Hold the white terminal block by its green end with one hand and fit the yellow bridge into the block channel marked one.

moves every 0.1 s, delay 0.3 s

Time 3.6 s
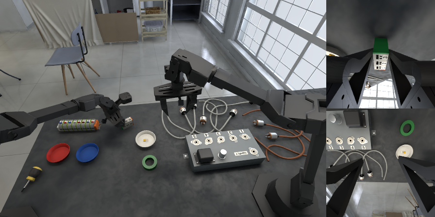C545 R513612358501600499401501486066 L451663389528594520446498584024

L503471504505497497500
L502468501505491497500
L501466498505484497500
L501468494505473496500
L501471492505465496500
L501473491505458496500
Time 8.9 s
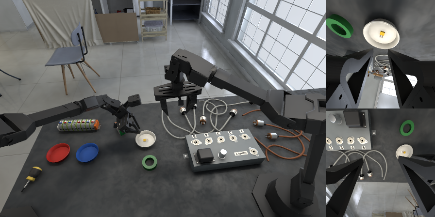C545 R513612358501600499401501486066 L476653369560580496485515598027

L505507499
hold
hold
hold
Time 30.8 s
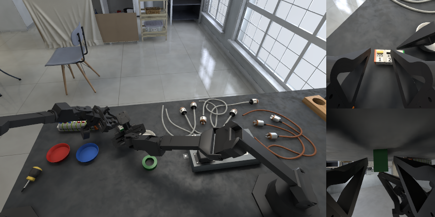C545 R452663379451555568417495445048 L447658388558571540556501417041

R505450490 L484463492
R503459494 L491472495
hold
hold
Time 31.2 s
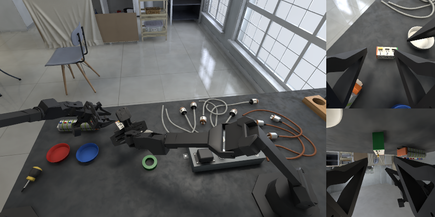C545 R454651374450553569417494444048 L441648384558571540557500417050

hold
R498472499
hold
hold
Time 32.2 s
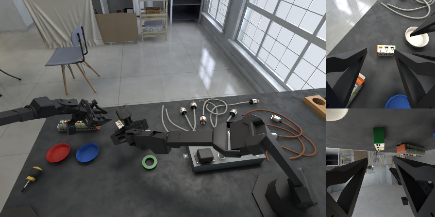C545 R456648373451554569417495445048 L439645383558571540556501417050

done
